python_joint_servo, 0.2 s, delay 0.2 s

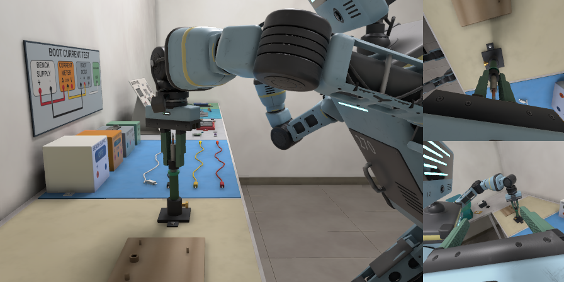R joints 63 46 30 125 -54 84 -5, 365 -285 357, 27 96 -8, 95 -27 -12, 110. L joints 141 14 -105 73 110 -85 120, 589 65 132, 0 0 -100, 90 -44 0, 21. Torso joints 328. Camera 513 830 336, -1 -98 -21, -100 1 0
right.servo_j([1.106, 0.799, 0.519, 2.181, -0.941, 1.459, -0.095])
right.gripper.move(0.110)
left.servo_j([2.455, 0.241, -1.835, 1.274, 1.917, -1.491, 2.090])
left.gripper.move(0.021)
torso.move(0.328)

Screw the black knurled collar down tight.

right.servo_j([1.105, 0.798, 0.518, 2.180, -0.942, 1.461, -0.097])
left.servo_j([2.401, 0.243, -1.751, 1.256, 1.848, -1.554, 1.201])
left.gripper.move(0.009)
